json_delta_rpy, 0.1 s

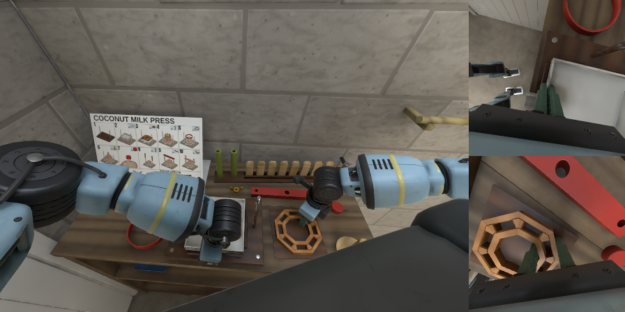R 352 -341 21, 0 0 -100, 47 -88 0, 34. L 341 13 53, 12 31 -94, 94 -34 1, 4. Base. Head -16 45. Camera 144 -22 619, 68 -19 -71, -27 -96 0

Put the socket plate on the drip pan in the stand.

{"right": {"grip": 0.00}, "left": {"position": {"x": 0.4, "y": 0.3, "z": -2.2}, "rotation": {"roll": 0.0, "pitch": -0.2, "yaw": -0.2}, "grip": 0.00}}
